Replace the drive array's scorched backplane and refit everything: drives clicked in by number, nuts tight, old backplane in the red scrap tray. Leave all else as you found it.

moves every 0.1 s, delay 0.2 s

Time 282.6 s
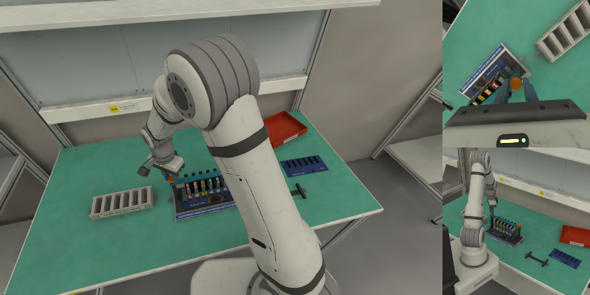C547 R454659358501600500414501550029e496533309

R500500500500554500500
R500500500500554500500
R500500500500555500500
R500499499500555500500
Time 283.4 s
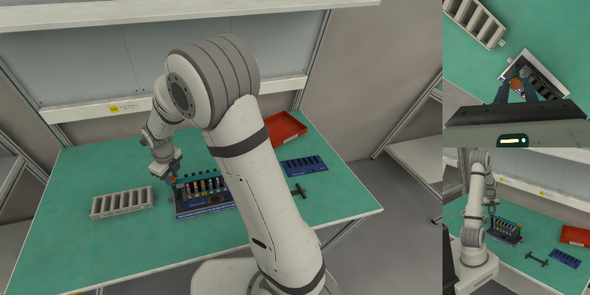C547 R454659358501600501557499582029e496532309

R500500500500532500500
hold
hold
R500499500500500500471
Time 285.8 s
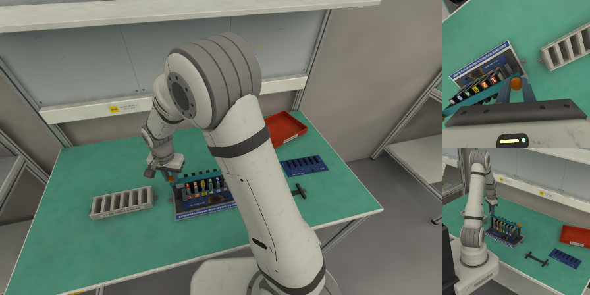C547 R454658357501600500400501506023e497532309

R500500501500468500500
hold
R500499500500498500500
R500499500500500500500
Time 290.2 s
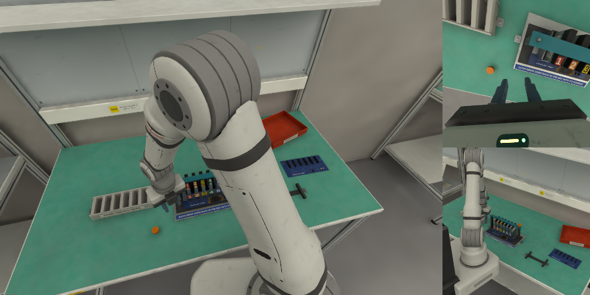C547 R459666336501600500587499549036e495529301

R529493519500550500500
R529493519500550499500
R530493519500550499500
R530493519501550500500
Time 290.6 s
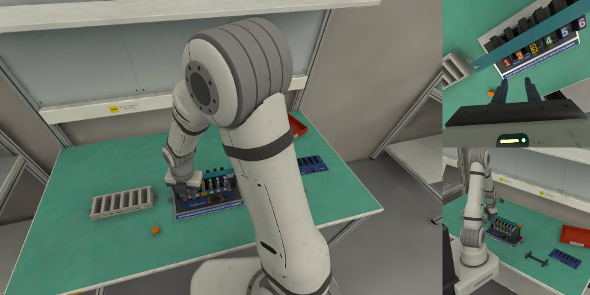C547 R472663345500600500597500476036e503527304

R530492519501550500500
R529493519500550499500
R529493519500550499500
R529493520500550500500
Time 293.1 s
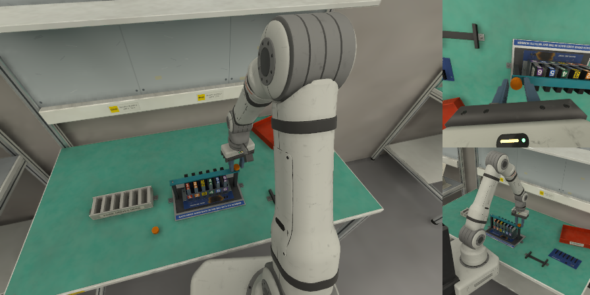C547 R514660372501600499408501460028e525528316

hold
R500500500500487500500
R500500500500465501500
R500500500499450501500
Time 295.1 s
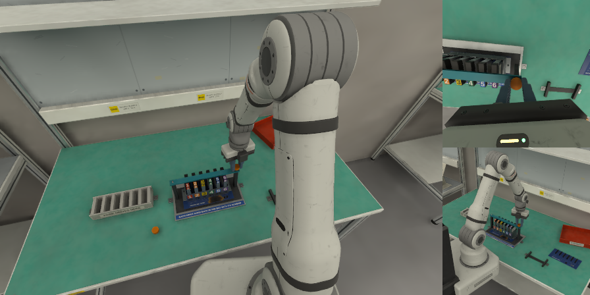C547 R514660372500600500586500551023e526528315

R501499500499445500500
R501499500499444500500
R501499500499444500500
R501499500499444500500
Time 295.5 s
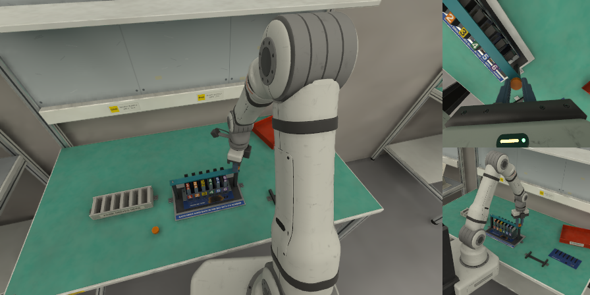C547 R515660372500600500520500598023e526528315

R501499500499445500500
R501499500499445500500
R501499500499444500500
R501499500499444500500
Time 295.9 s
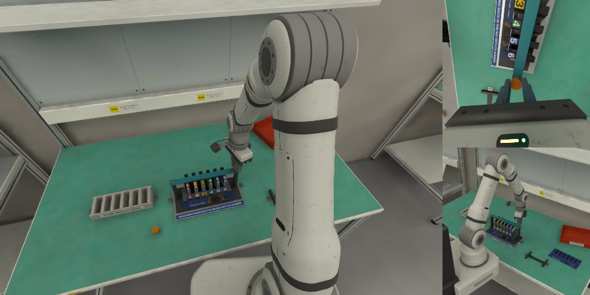C547 R515660372501600500441501581023e525528315

R501499500499444500500
R500499500499457500510
R500499500499479500506
hold
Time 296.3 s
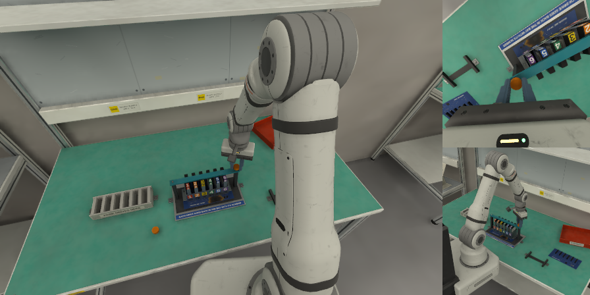C547 R515660372501600500401501512023e525527315

hold
hold
hold
hold
hold
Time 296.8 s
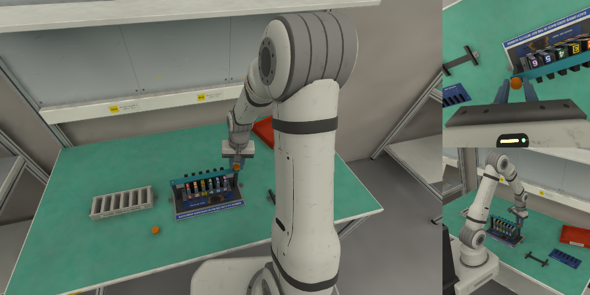C547 R514659372501600499400501502029e525528315

R501500500500523500500
R501500500500547499500
R500500500500555499500
R499500500500555500500
R500499500500556500500
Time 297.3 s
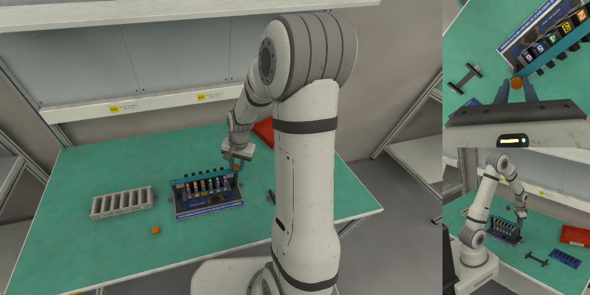C547 R515660372501600499411501545029e525528315

R501499500500556499500
R500500500500555499500
R499500500500555499500
R500500500500556499500
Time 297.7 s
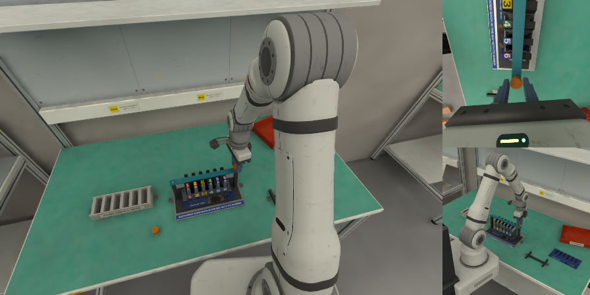C547 R515659372501600499473501596029e525528315

R500500500501556499500
R500500500501556499500
R500499500500555500500
R500499500500555500500
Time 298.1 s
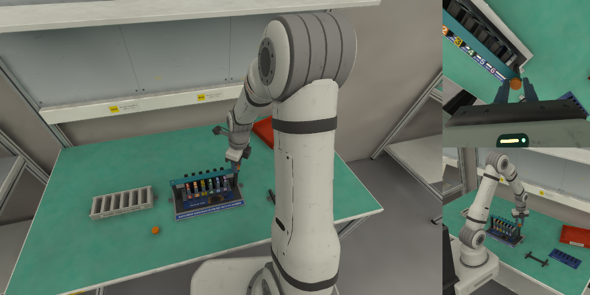C547 R514660372501600499554500584029e525528315

R500500500500556499500
R500500499500556499500
R500500500500556499500
R500500500501555500500
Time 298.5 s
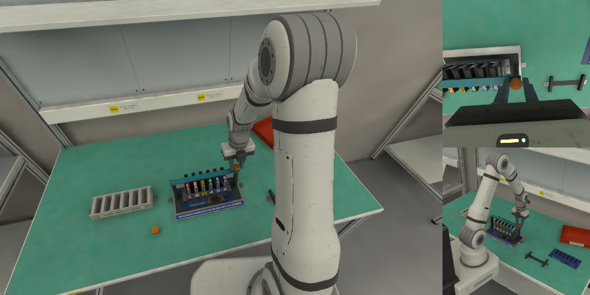C547 R514659372501600499599499517029e525528315

R500500500501555500500
R500499499500556499500
R500499500500556499500
R500500500500555500500
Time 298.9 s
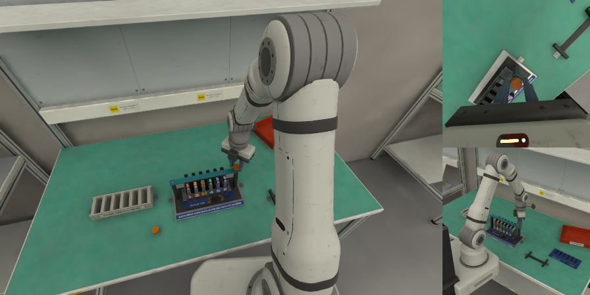C547 R515659372501600499579499438029e525528315

R500500500501555500500
R500500500501556499500
R500500500500556499500
R500500500500556500500
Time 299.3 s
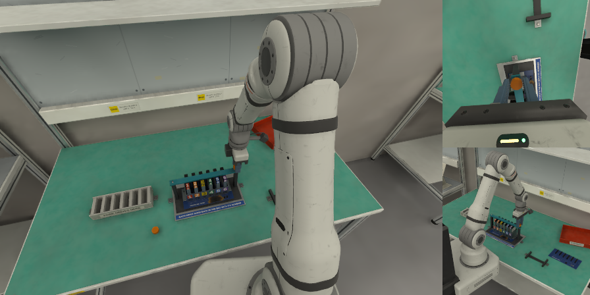C547 R514659372501600499507499400029e525528315

R500500500500556500500
R500499499500555499500
R500500500500551499471
R500500500501532499500
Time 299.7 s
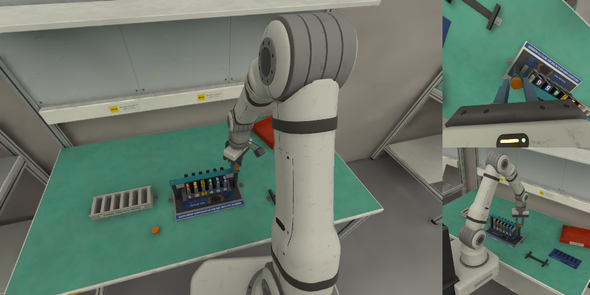C547 R514659372500600499430499428029e525528316

R500500500500512500500
R501500500500502500500
R501500500500496500500
R501500500500477500500
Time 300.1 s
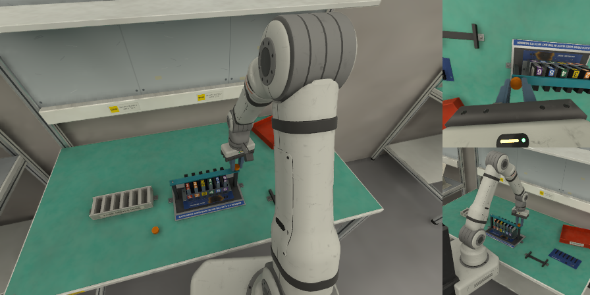C547 R514659372501600499408500461023e525528316

R501500500500456500500
R501500500500445501500
R501499500500443501500
R501499500500443501500
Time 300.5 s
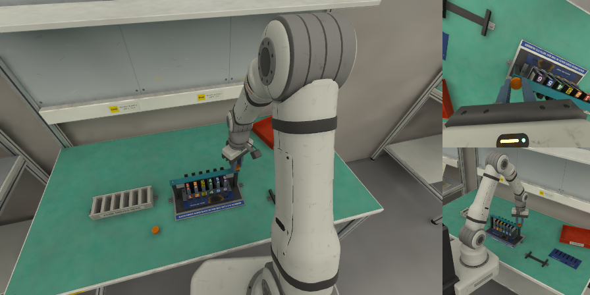C547 R515659372501600499433500426023e525528315

R501499500499443501500
R501499500499443501500
R501499500499444501500
R501499500498444501500
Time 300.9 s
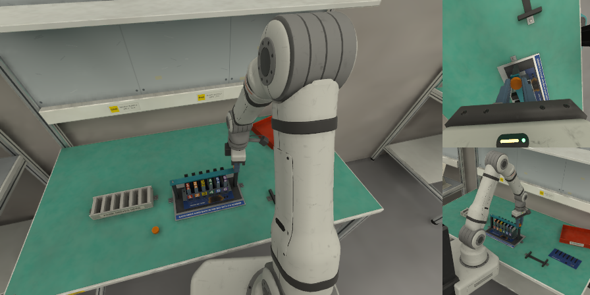C547 R515659372502600500511500401023e525528315

R501499500498443501500
R501499501498443501500
R501499501498443500500
R501499501499443500500
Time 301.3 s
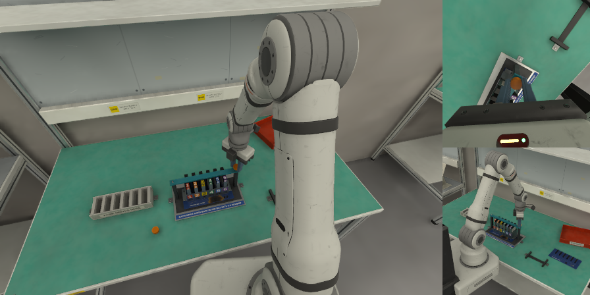C547 R514659372501600500581499441023e525527315

R501499501499444500500
R501499501499444500500
R500499501499443500500
R500499501499443500500
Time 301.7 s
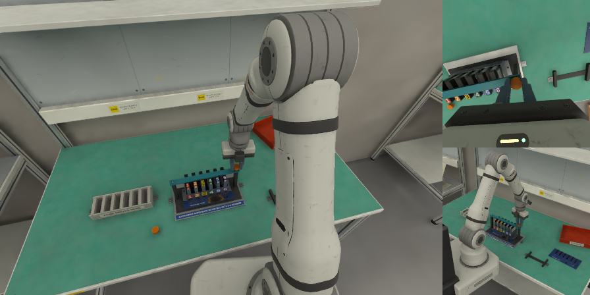C547 R515659372501600500598499520023e525527315

R500499501498443500500
R500499501498443500500
R500499501499443500500
R500499500499444500500
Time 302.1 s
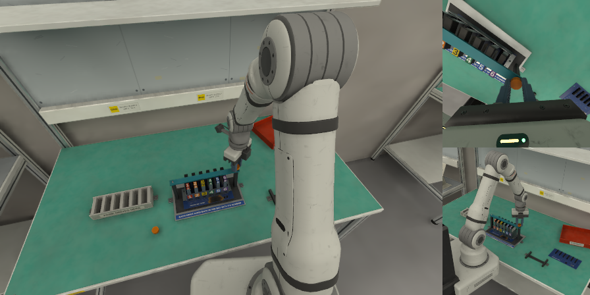C547 R515659372501600500550500587023e525527315

R500499500499444500500
R500499500498443500500
R500499500498444500500
R500499500498445500500
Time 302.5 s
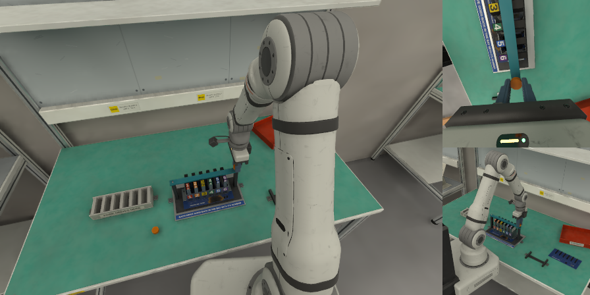C547 R515659372501600500469500595023e525527315

R500499500498444500500
R500499500498444500500
R500499500498448500510
R500499500498468500506
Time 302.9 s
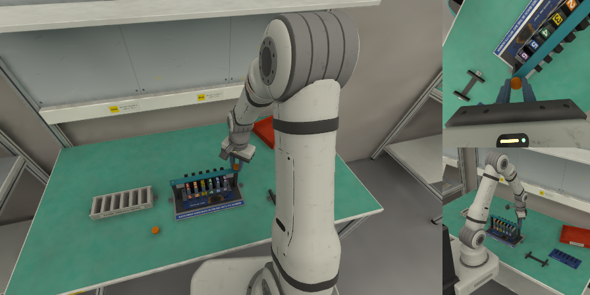C547 R514659372500600500408500540023e525527315

R500499500499488499500
hold
R500500499
hold
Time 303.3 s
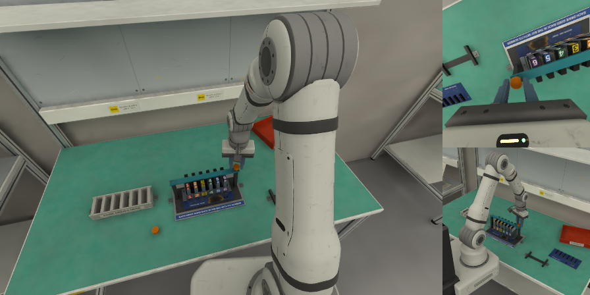C547 R514659372501600500400501501029e525527315

hold
R500500500500524500500
R500500500500547500500
R501500500500555500500
R500499500500555499500
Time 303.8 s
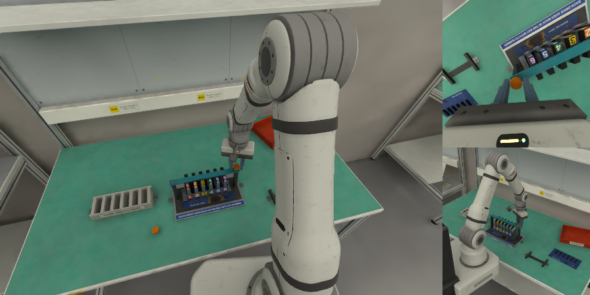C547 R514659372501600499403501525029e525528315

R500499500500556499500
R500500500500556499500
R500500500500555500500
R500500500501555500500
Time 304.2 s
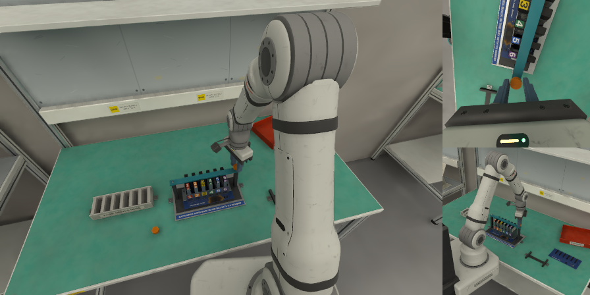C547 R515659372501600499454501589029e525528315

R500500499501556499500
R500500499500556499500
R500499500500556499500
R500499500500556500500
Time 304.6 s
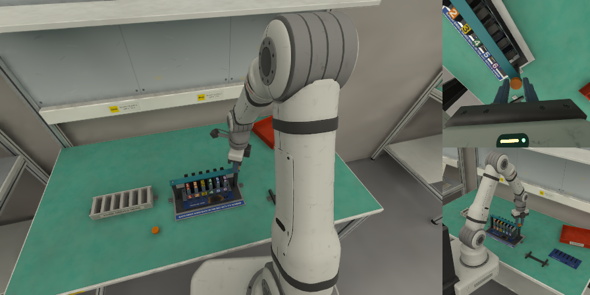C547 R515659372501600499535500594029e525527315

R500500500500555500500
R500500500500555499500
R500500500500556499500
R500500500500556500500
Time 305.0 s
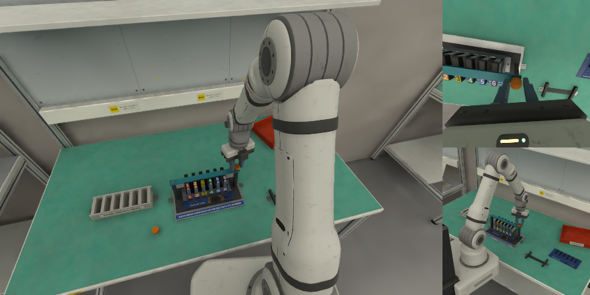C547 R515659372501600499593500537029e525527315

R500500500501555500500
R500500500501555499500
R500499500500556499500
R500499500500556500500
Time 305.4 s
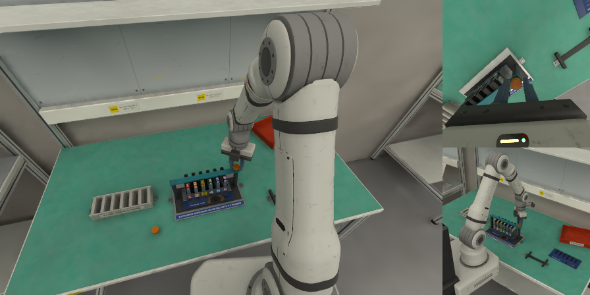C547 R514659372501600499590499456029e525528315

R500500500500555500500
R500500499500555499500
R500500500500556499500
R500500500501556499500
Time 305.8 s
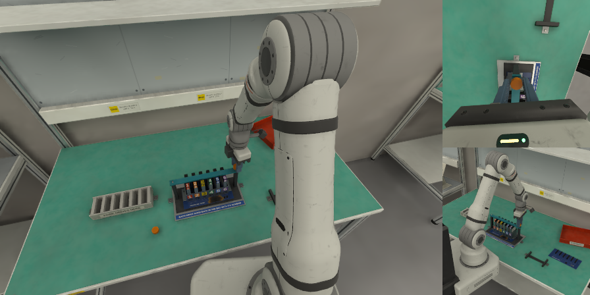C547 R514659372501600499528498404029e525528315

R500500500501556499500
R500499500501555500500
R500499500500555500500
R500500500500552500471
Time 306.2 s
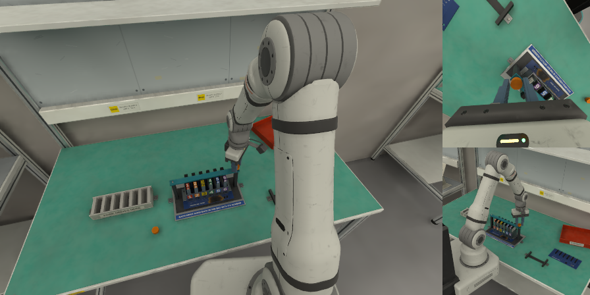C547 R514659372501600499447500415029e525528315

R500500500500533499500
hold
hold
R501500500500496500500
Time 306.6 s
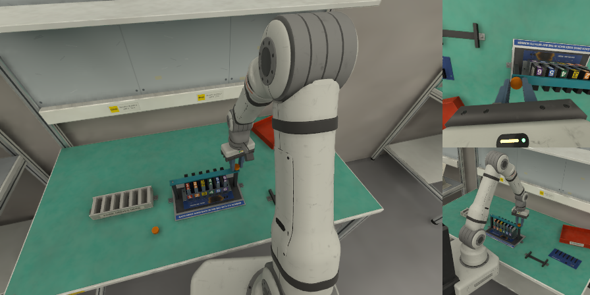C547 R515659372501600499408500460024e525528315

R501500500500477500500
R501500500500456501500
R501500500500446501500
R501500500500443501500
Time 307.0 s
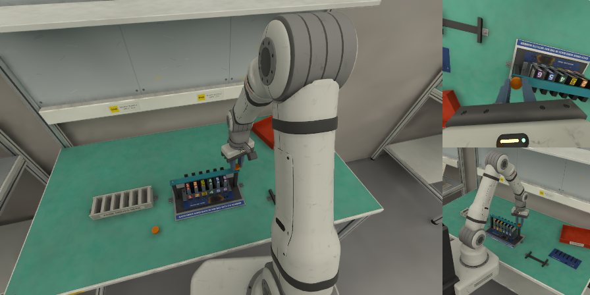C547 R515659372501600499420500440023e525528315

R501500500499443501500
R501500500499443501500
R501500500499443501500
R501500500498444501500
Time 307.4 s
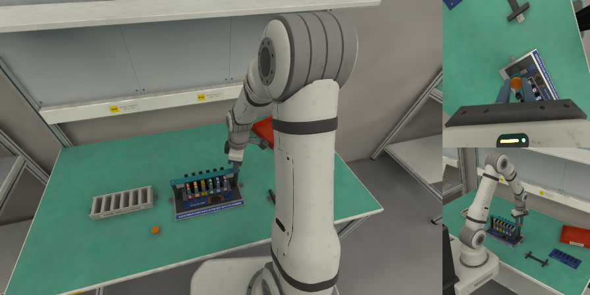C547 R514659372502600500490500401023e525527315

R501500500498444501500
R501500500498443501500
R501500501498443501500
R501500501498444500500
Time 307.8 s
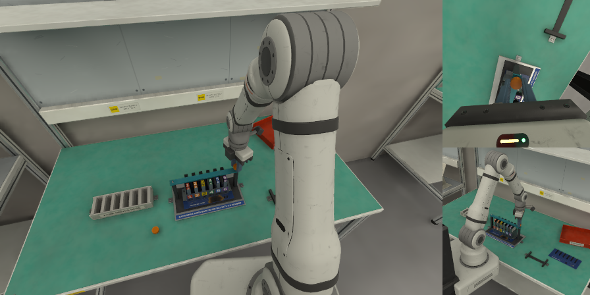C547 R514659372501600500567500426023e525527315

R501500501498444500500
R501499501499443500500
R501499501499443500500
R500499501499443500500
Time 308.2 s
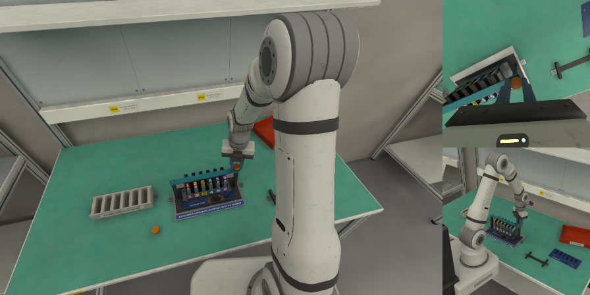C547 R515659372500600500600500500023e525527315

R500499501499444500500
R500499501499444500500
R500499501499443500500
R500499501499443500500
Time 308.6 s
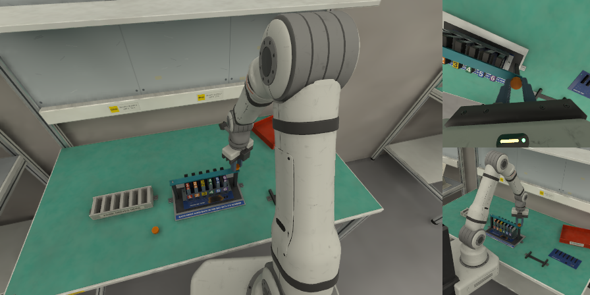C547 R514659372501600500567500574023e525527315

R500499501499443500500
R500499500499444500500
R500499500499444500500
R500499500499444500500
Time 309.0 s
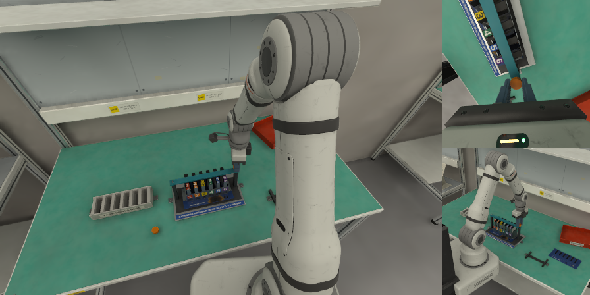C547 R515659372501600500489500599023e525527315

R500499500498444500500
R500499500499444500500
R500499500499445500500
R500499500499448500510
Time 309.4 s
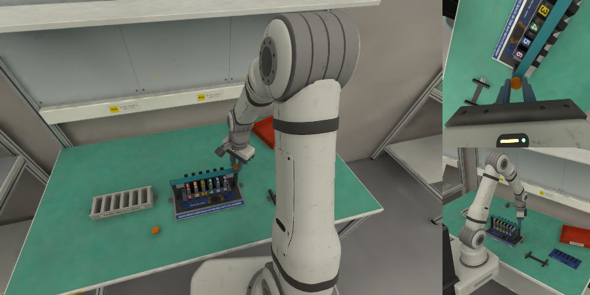C547 R515659372500600500419500558023e525527315

R500499500499467500506
hold
hold
hold
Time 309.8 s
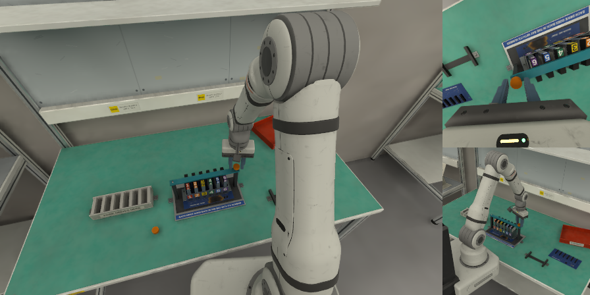C547 R514659372500600500400500502032e525527315

hold
R500500500500523499500
R500500500500546499500
R500500500500555500500
R501500500500556500500
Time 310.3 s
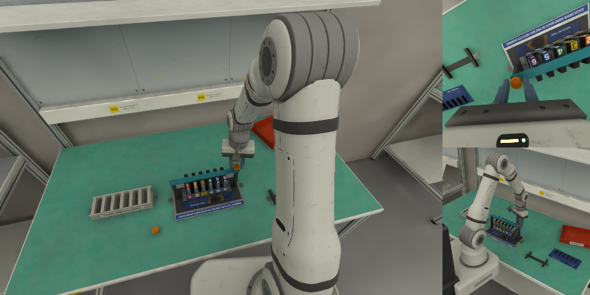C547 R514659372501600499401501515029e525527315

R501500499500556499500
R500500499500555499500
R499499500501555499500
R500499500501556499500
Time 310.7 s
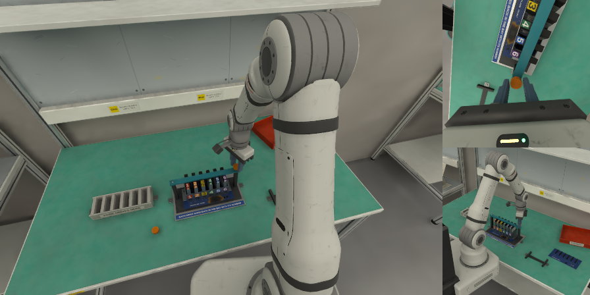C547 R515659372501600499445502583029e525527315

R500500500500556500500
R500500500500555500500
R500500500500555499500
R500500500500556499500
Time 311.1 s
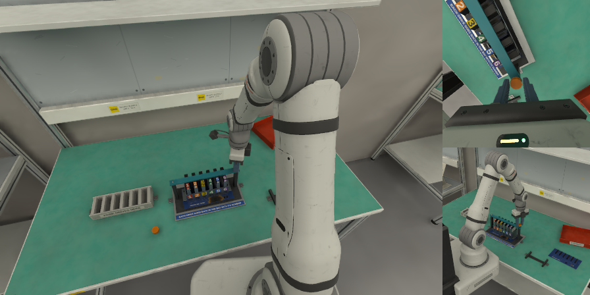C547 R515659372501600499525501597029e525527315

R500500500500556500500
R500500500500556500500
R500499500500556499500
R500499500500555499500
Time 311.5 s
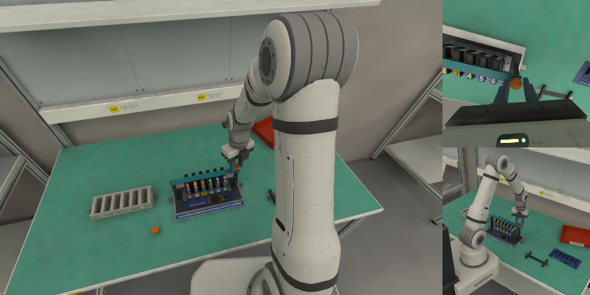C547 R515659372501600499589500547029e525527315

R500500500501555499500
R500500500501556499500
R500500499500556500500
R500500500500555500500
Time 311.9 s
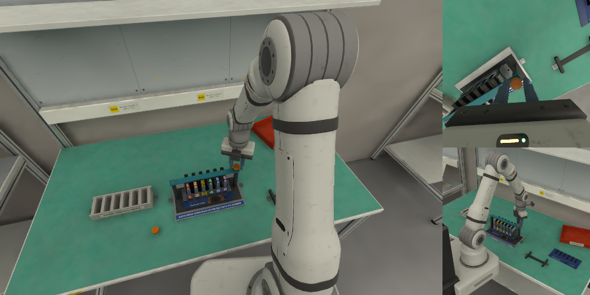C547 R515659372501600499594499466029e525527315

R500500500500555499500
R500499500501556499500
R500499500501556499500
R500500500500555500500
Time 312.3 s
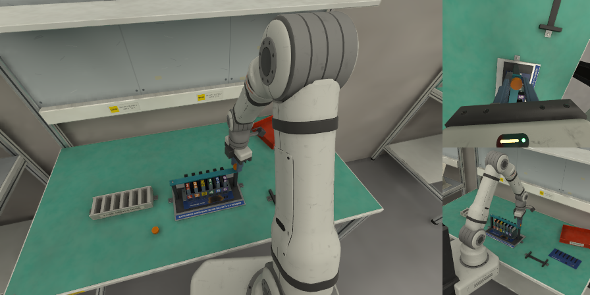C547 R514659372501600498538498407029e525528315

R500500500500555500500
R500500500501556499500
R500500499501556499500
R500500499500552500471
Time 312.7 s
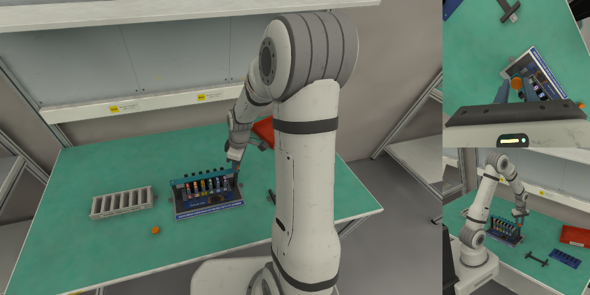C547 R515659372501600499456499410029e525527315

R500500500500532500500
R500500500500511500500
hold
R500500500500496500500
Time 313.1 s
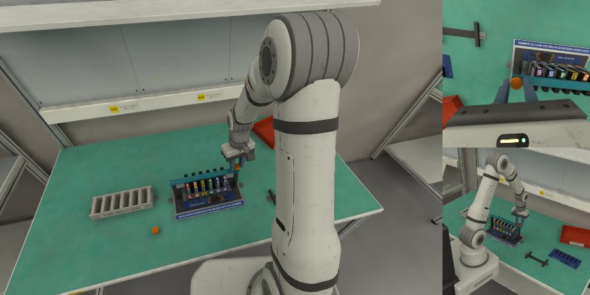C547 R514659372500600499409500459024e525527315

R500499500500477500500
R500499500500456500500
R500499500500446500500
R500499500500445501500
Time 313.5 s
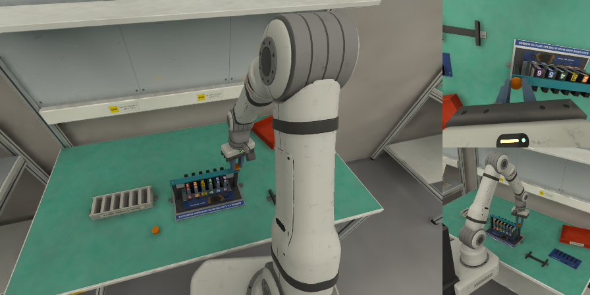C547 R514659372501600499415500447023e525527315

R500499500499445501500
R500499500499444501500
R500499500499444501500
R500499500499444501500
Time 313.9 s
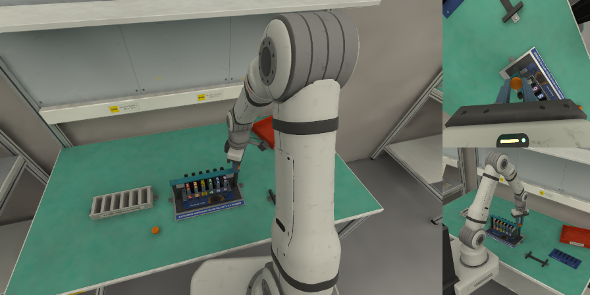C547 R515659372501600499480500402023e525527315

R500499500499444501500
R500499500498445501500
R500499500498445501500
R500499500498444500500
